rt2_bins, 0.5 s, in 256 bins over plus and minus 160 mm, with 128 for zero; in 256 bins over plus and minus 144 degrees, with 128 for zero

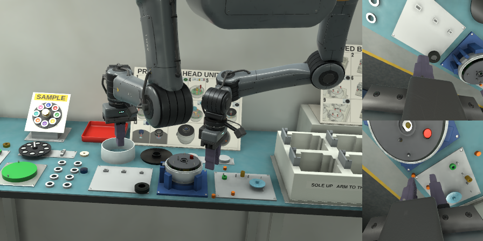R 177 0 101, 0 0 -100, 73 -68 0, 28. L 277 271 157, 0 0 -100, 6 -100 0, 0. Base. Camera -968 487 780, 87 -29 -40, -30 -95 4

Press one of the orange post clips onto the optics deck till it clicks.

0 93 85 100 128 128 123 178 128 128 128 128 128 128 254 128 128 128
